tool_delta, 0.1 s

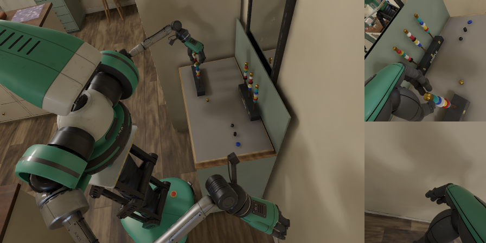R 117 707 182, 0 100 0, 97 0 -23, 96, tips 15 -12 123, 21 106 124, 4 106 125, -13 107 122, -28 104 102. L -39 820 1048, -1 100 0, -89 -1 45, 17, tips 16 -31 124, 24 -63 125, 6 -63 125, -10 -42 56, -22 -42 51. Base. Camera 1865, -11 78 61, 99 14 0

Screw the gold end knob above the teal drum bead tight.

R500500500 L501500501501500444501t499501500i500499500m500500500r500501506l500502505 B500500500
